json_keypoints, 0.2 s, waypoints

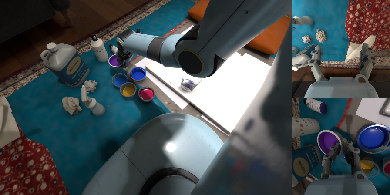R 564 -287 111, 40 -3 -92, -87 -32 -37, 4. L 538 242 344, -5 0 -100, 0 100 0, 104. Head -46 65. Camera 144 -43 666, 29 -30 -91, -72 -70 0
{"right": {"points": [516.2, -283.0, 220.8, 574.2, -283.1, 115.1, 553.5, -290.6, 106.4]}, "left": {"points": [543.6, 241.2, 464.3, 537.8, 303.6, 344.6, 537.8, 179.6, 344.2]}, "head": [-0.801, 1.139]}

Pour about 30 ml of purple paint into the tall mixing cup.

{"right": {"points": [515.4, -283.3, 224.1, 572.6, -283.3, 118.1, 555.2, -290.0, 110.7]}, "left": {"points": [543.0, 242.5, 465.0, 538.0, 304.2, 345.0, 538.0, 180.2, 345.3]}, "head": [-0.802, 1.139]}
